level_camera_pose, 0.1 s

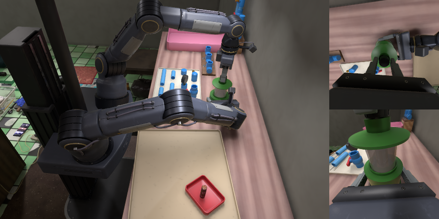R 258 722 842, -6 37 93, 100 0 7, 89. L 258 590 840, 0 100 0, -28 0 -96, 36. Base. Camera 1587, 0 68 73, 100 0 0
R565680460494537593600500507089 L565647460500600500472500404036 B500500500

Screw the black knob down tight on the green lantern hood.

R564681460493537592600500507079 L565647460500600500496500400036
